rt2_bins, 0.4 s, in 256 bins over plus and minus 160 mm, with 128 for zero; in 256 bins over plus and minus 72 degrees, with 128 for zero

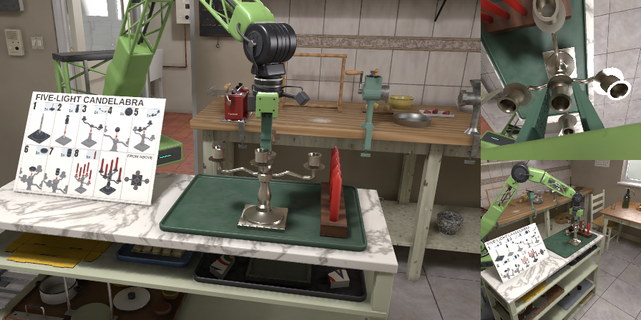R 902 -4 196, 0 0 -100, 70 -72 0, 39. Base. Camera 1585 -669 511, -71 61 -34, 65 76 1

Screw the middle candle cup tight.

0 128 128 128 128 128 187 160 128 128 128
